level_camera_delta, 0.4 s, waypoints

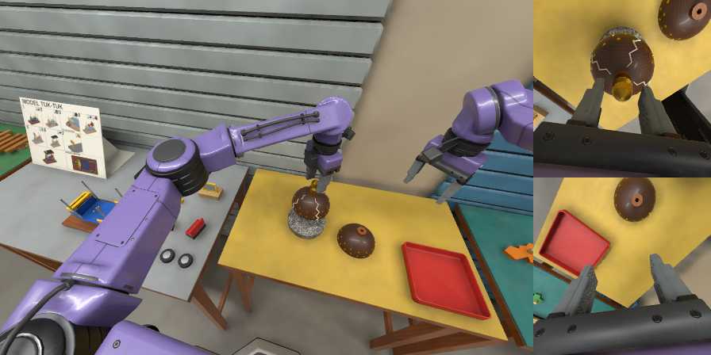R 393 382 336, 0 100 0, -56 0 83, 70. L 144 440 410, 0 100 0, 40 0 -92, 46. Base. Head 16 46. Camera 1467, 0 72 70, 100 0 0

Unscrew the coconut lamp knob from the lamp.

R500500500 L500522500500500500500
